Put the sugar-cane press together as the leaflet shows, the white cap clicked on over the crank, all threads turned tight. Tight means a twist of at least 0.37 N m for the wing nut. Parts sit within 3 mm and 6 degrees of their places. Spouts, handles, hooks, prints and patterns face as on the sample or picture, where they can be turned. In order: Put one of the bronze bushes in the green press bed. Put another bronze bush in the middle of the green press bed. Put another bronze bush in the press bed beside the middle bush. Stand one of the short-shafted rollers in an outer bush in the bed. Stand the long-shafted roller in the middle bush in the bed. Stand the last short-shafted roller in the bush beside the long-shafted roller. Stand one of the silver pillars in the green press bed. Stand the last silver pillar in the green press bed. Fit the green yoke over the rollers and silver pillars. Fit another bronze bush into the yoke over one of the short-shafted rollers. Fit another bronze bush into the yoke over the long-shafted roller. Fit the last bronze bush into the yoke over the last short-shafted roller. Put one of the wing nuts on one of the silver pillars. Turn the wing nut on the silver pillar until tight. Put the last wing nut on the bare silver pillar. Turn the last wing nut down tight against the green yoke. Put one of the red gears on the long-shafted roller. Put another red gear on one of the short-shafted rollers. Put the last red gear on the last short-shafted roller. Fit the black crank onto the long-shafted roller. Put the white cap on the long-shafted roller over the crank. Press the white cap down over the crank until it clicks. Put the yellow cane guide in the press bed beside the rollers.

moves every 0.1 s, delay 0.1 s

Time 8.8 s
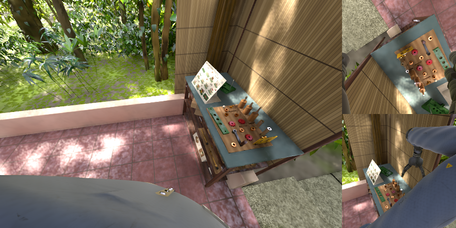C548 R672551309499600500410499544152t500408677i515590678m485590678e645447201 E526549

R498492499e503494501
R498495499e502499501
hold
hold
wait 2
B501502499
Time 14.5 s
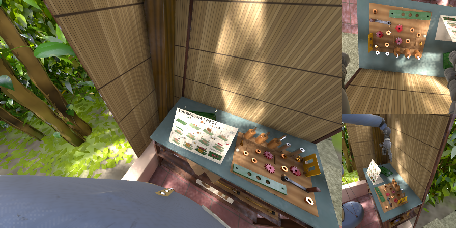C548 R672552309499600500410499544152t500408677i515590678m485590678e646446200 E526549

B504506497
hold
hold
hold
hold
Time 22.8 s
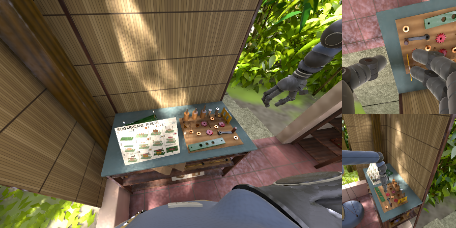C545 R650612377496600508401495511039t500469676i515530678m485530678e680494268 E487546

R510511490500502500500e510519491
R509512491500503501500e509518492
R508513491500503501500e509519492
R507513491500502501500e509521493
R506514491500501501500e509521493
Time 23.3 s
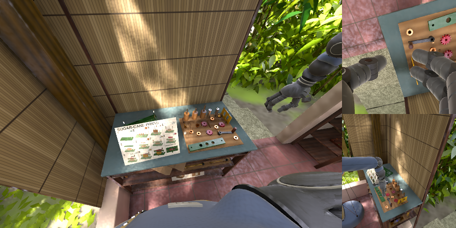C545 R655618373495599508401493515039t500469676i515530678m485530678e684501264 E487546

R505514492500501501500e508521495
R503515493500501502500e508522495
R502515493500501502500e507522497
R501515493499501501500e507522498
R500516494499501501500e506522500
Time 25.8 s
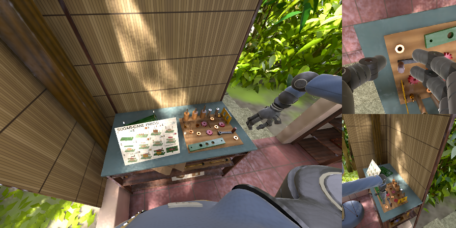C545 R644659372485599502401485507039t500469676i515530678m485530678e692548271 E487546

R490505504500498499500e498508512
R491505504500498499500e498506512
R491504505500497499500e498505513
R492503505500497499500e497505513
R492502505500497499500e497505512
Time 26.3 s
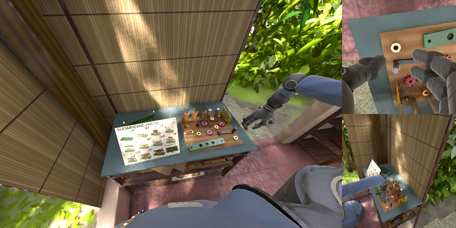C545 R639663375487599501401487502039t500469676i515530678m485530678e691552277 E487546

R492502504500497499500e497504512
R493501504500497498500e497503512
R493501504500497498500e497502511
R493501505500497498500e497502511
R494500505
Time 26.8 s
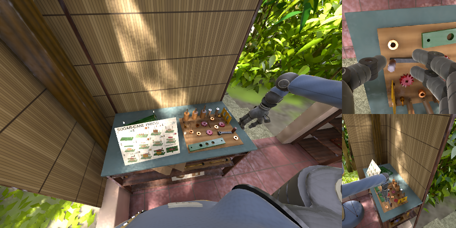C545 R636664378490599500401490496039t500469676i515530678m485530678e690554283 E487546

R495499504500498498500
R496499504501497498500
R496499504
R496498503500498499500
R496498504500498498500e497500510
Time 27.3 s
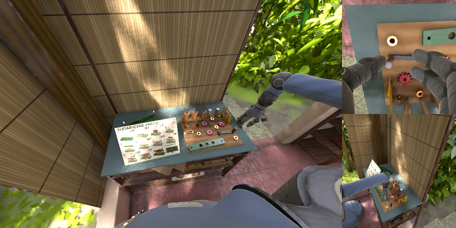C546 R634665381492600500401492492039t500469676i515530678m485530678e688555287 E487546

R497498504500498498500
R497498503500498498500
R497498502500498498500
R497497503500498498500
R498497503
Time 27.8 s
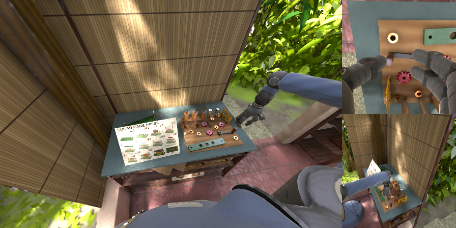C546 R633665384496600499401496488039t500469676i515530678m485530678e687555291 E487546

R498497502501499499500
R498497501501499498500
R499497501500499498500
R499497502500499499500
R498497502500499499500
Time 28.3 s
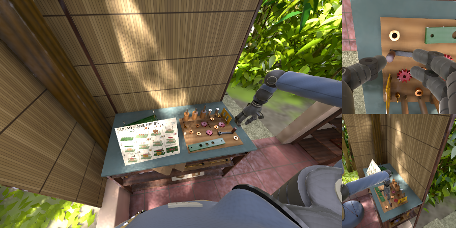C546 R633665385498600500401498486039t500469676i515530678m485530678e686556294 E487546

R498497501500499499500
R499497500
R499497500501499499500
Re499495503
R499498500
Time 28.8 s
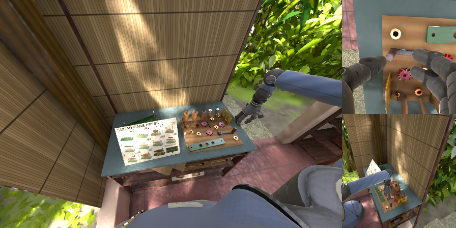C546 R632664386500600500401500484039t500469676i515530678m485530678e686556295 E487546

hold
R499498499
Re499495503
Re499494503
Re499494503
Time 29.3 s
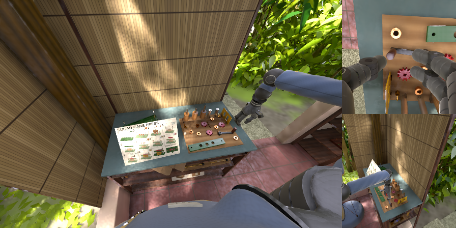C546 R632664387500600500401500484039t500469676i515530678m485530678e686555296 E487546

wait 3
R500498498
Re499495502
Re499493503
Re499495503
Re499495503
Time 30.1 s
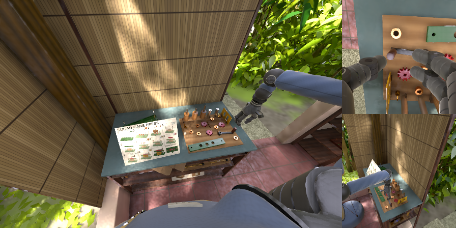C546 R633664387500600500401500484039t500469676i515530678m485530678e686555295 E487546

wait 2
R500501499
R500504498
R501512497
R502520497
R503529497500500500500
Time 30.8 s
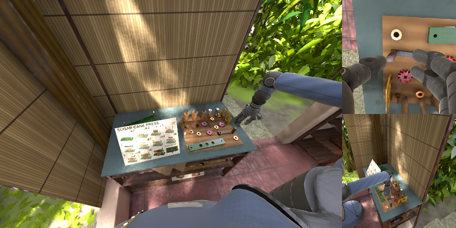C546 R633668386500600500401500484039t500469676i515530678m485530678e686555296 E487546

R504536496
R504541495
R504541495
R504536495
R503530495
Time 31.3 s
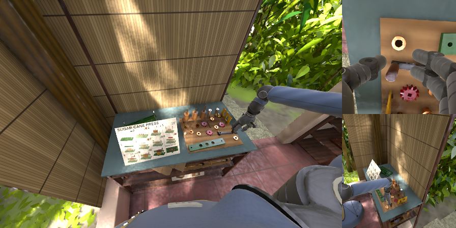C546 R636690385500600499401500484039t500469676i515530678m485530678e684559298 E487546

R502522496
R501516497
R500510498
R500506498
R500503498
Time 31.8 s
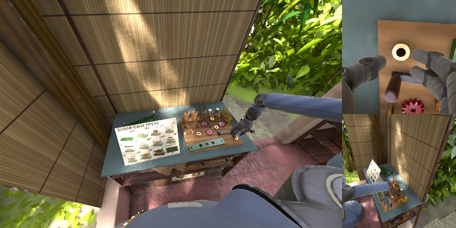C546 R637700384500600500401500485039t500469676i515530678m485530678e683561300 E487546

R500501499
R499500499
hold
hold
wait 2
R499502497
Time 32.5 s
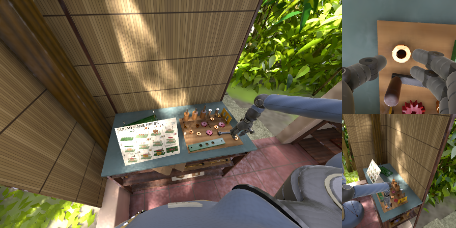C546 R637702383500600500401500485039t500469676i515530678m485530678e683562300 E487546

R498506495
R498509495
R498511497
R499510498
R499507498e497500507
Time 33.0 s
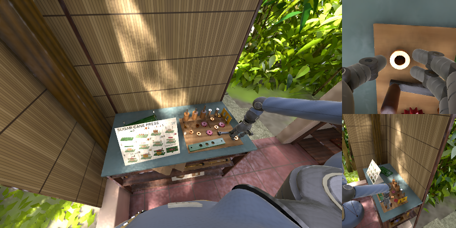C546 R636707382500600500401500485039t500469676i515530678m485530678e683563301 E487546

Re498498505
hold
hold
Rt500504500i500496500m500496500
Rt500505500
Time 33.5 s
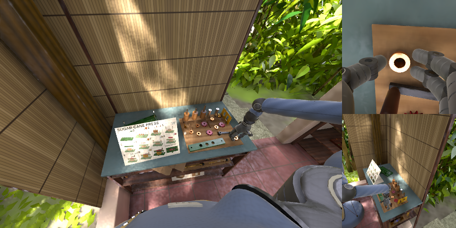C546 R636708382500600500401500485039t500469676i515530678m485530678e682562303 E487546

Ri500496500m500496500
Rt500505500i500496500m500496500
Rt500505500i500496500m500496500
Rt500499500i500496500m500496500
Rt500501500i500501500m500501500
Rt500505498i500497499m500498499
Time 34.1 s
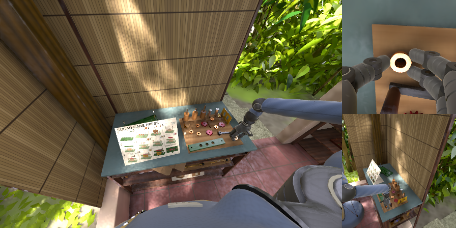C546 R636708382500600500401500485028t500474677i515524678m485524678e682562303 E487546

Rt500511496i500495498m500495498
Rt500513496i500491498m500491498
Rt500511497m500491498
Ri500491497
hold
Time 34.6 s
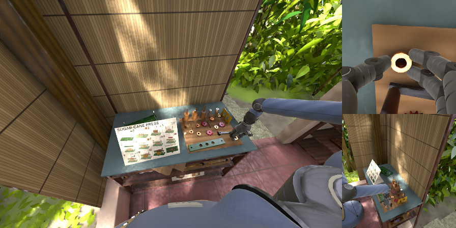C546 R636708382500600500401500485024t500477676i515524678m485524678e682562302 E487546

hold
Rm500492497
hold
R499494499
R498490499
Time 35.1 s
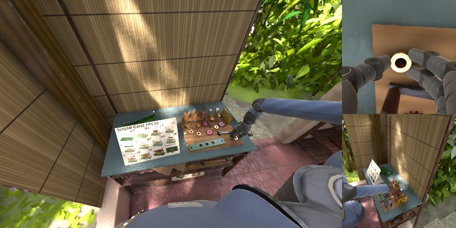C546 R636708382500600500401500485024t500477676i515524678m485523678e682562302 E487546

R493485500500501500500
R486481502500502500500
R475480506500503500500
R465481510500503500500
R457485514500503500500
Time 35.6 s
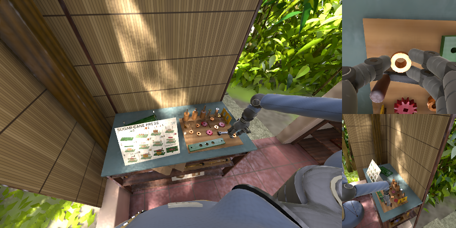C545 R628700384499600500401499488024t500477676i515524678m485523678e682561303 E487546

R451489516500503500500
R449493517500503500500
R448496518500503500500
R449497519500503500500e474506540
R449497519500504500500
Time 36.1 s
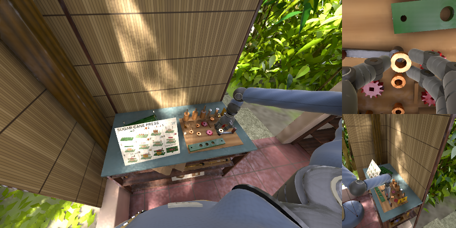C546 R602696393500600500400500494024t500477676i515524678m485523678e673565320 E487546

R449496519500504500500
R449497518500503500500
R448497518501503500500
R449497518501503500500
R449496517501503500500e464506534
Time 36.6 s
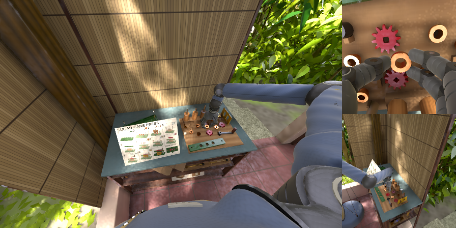C546 R575696404500600500400500500024t500477676i515524678m485523678e657569341 E487546

R448497516500504500500e463504533
R448497516500504501500
R447497514501503500500
R447496512501503500500
R447497510501504500500
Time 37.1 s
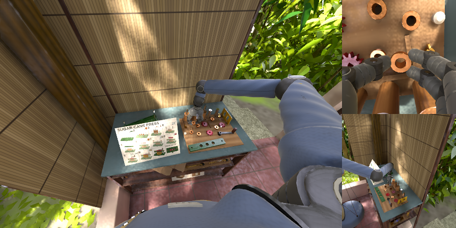C546 R547695413500600501400500507024t500477676i515524678m485523678e637572358 E487546

R447497509501504500500e458503525
R445497506500503500500e454491527
R445496505500503501500e453491525
R445496503501504501500e456499520
R446497500501504500500
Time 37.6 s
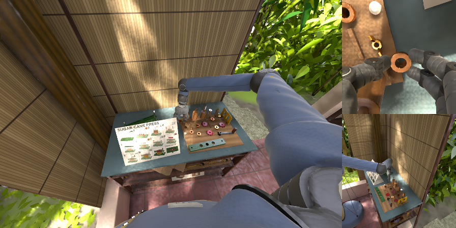C546 R519695417500600500401500514024t500477676i515524678m485523678e613571372 E487546

R446497498501503500500e453499517
R446497496501503501500e451490517
R445496495501503501500e452495514
R445497494500504500500e453506510
R446497493500504500500e453508508
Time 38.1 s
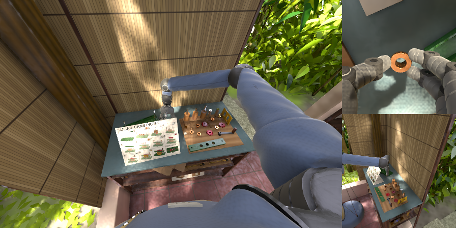C546 R489694416500600501402499520024t500477676i515524678m485523678e588569381 E487546

R446497493500503500500e453506506
R446497493501503501500e450503506
R445497493501504501500e448491505
R446497493501504500500e445491503
R446496494501503500500e448501499
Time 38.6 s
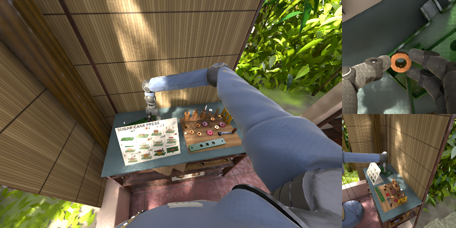C546 R460693413500600501404499527024t500477676i515524678m485523678e561569385 E487546

R446499493500503500500e449507496
R448500494500503501500e449507495
R450502494501503501500e451509493
R456505495501503501500e454510492
R464508496
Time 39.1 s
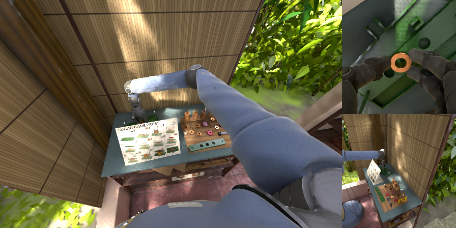C546 R430695410500600501406500533024t500477676i515524678m485523678e529572382 E487546

R475509498501502500500
R484508499501502500500
R490507499
R493504499500501501500
R495502499
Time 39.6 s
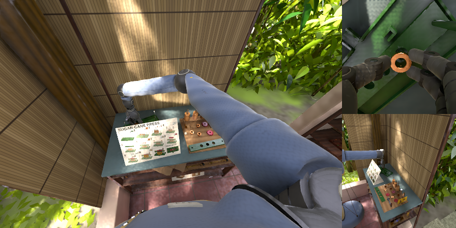C546 R422700410500600501407499536024t500477676i515524678m485523678e520576379 E487546

R496501499
hold
R499500498
hold
R499499499
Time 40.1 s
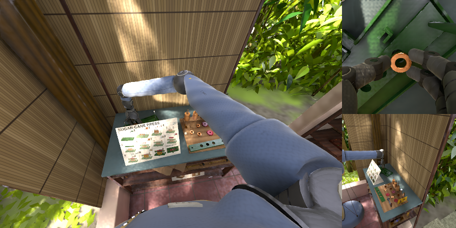C546 R421700410499600501407499536024t500477676i515524678m485523678e519576379 E487546

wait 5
R500499499
hold
hold
hold
R501501498500500499500
R502504498499500498500
R501506498
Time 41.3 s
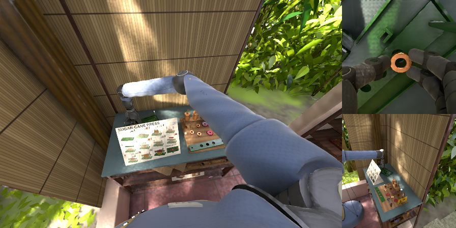C546 R421701410500600501407500536024t500477676i515524678m485523678e517577378 E487546

R500506498
R500505498
R500504499
R500505499
R499505499
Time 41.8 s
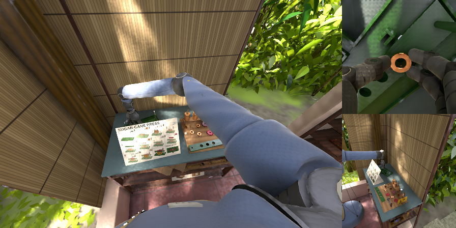C546 R422705410501600500407501536024t500477676i515523677m485523677e517579378 E487546

hold
hold
Rt500506498i500496499m500496499
Rt500501500i500500501m500500501
R500501498500500501500t500499500i500502500m500502500
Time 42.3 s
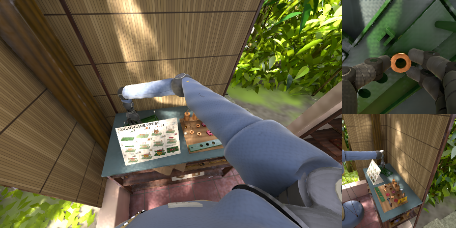C546 R421705411501600500407501536024t500476676i515523677m485523677e516579378 E487546

R500500498t500497500i500503500m500503500
R500497498500500501500t500496500i500504500m500504500
R500492498
R501485499t500497500i500501500
R502481498t500498500i500501500
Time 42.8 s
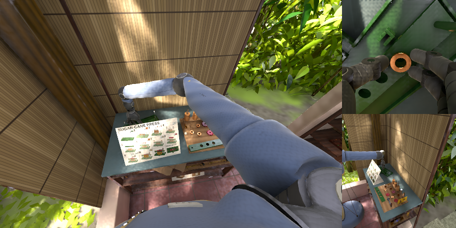C546 R422704410500600500407500536032t500472676i515527677m485527678e518579378 E487546

R508486495m500501500
R513495493t500499500
R511503495m500501500
R505507497i500501500e501504499
R501509498e495504498
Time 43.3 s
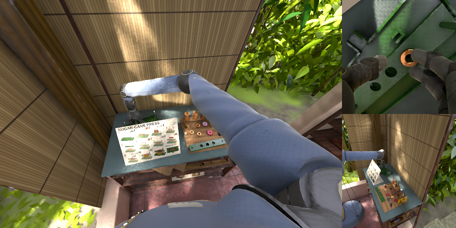C546 R426700409500600500407499536036t500470676i515528678m485528678e524577380 E487546

R499509499
R499510499
R500511499i500501501m500501501
R501511498
R502513498m500504502
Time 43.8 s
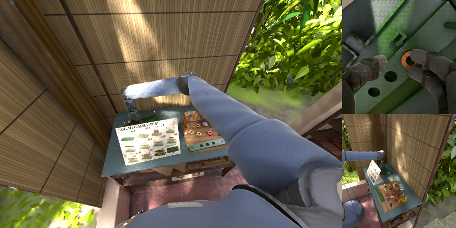C546 R426704409499600500407499536034t500470676i515527676m485526676e524579380 E487546

Ri500503503
R502513498i500504503m500505503
Rm500506503
Ri500506504m500507504
Rm500508504
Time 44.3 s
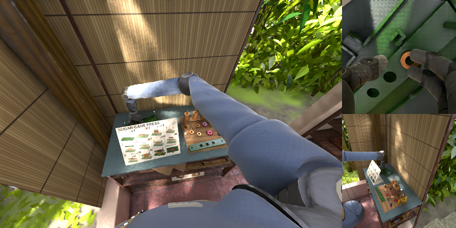C545 R425704410497600501407497536033t500470676i515526676m485525676e525579381 E487546

Ri500507504m500509504
Ri500508505m500510505
R502509498
R502504498i500509505m500511505
R504496498i500509504m500511504
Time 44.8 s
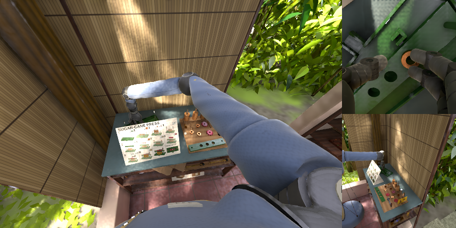C545 R426703410497600501407497536035t500470676i515528678m485527678e525579381 E487546

R508487499t500498500i500510503m500512503
R520480500500501498500
R535477500i500498498m500497498e532483509
R546479500499501499500i500495497m500493497
R550481501499501500500i500495497
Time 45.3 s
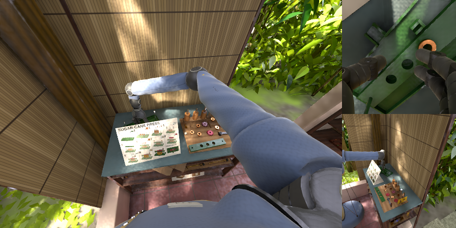C546 R441694409500600501407499537043t500468676i515533680m485534680e540571384 E487546

R551484502e549488505
R551485502500501499500i500499499e543475504
R550484502500502499500e540474503
R549484501e546483499
R551485501e547488497
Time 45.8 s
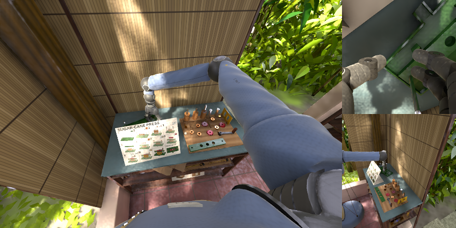C546 R465687410499600501408499539040t500468676i515531678m485531678e561562386 E487546

R551484502499501500500
R551486501
R551485502499501499500
R550485502
R549484502
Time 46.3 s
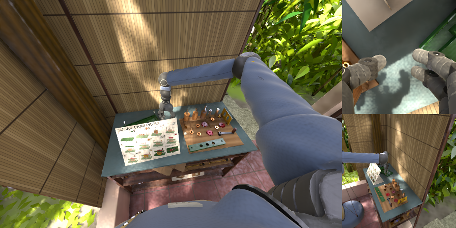C546 R493680412499600500409499541040t500468676i515530678m485531678e588557382 E487546

R550484501e544487487
R551485501500501499500e542487485
R551486501e543491483
R551489501500501500500e540493481
R551497502e540498480
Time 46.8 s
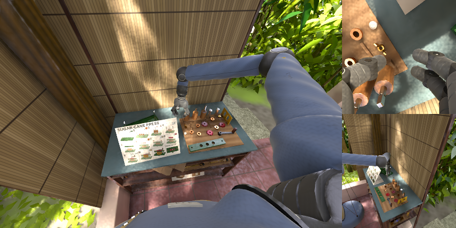C546 R521672413499600500409499542040t500468676i515531678m485531678e613549374 E487546

R551506502499501499500e537505481
R548517501499501499500e531509483
R543525501e525512485
R537532501500501500500e520517488
R531535500
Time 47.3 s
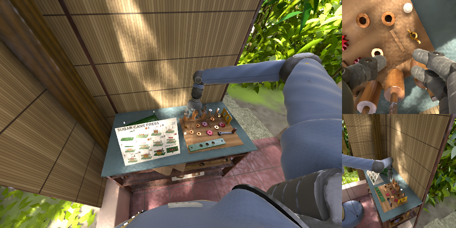C546 R547681415499600499410500543040t500468676i515531678m485531678e631552364 E487546

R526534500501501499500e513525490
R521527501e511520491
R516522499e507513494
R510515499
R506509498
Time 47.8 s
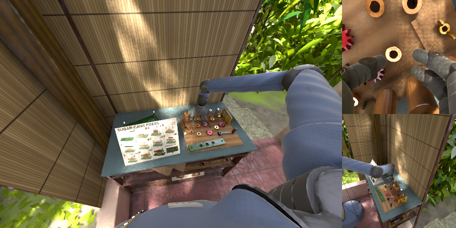C546 R559697416500600500410500544040t500468676i515531678m485531678e637561359 E487546

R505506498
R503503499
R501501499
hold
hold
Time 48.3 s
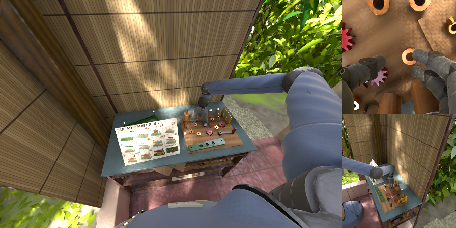C546 R561700415500600500410500544040t500468676i515531678m485531678e638563358 E487546

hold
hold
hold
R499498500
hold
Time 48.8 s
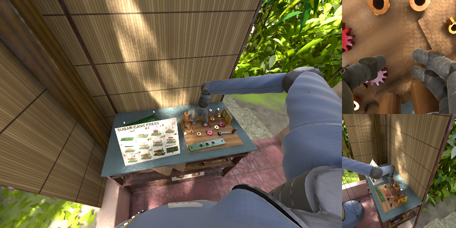C546 R561700415500600500410500544040t500468676i515531678m485531678e638563358 E487546

hold
hold
R499496499500496500500
R498492499500491500500
R497488499500487500500
R497485500500483500500
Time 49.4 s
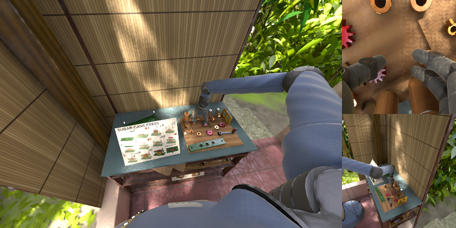C546 R561698416500600500407500538040t500468676i515531678m485531678e638562358 E487546

R496484500500481500500
R496483500500481500500e497488503
R496483501500481500500
R496483501500481500500
R496485500500481499500
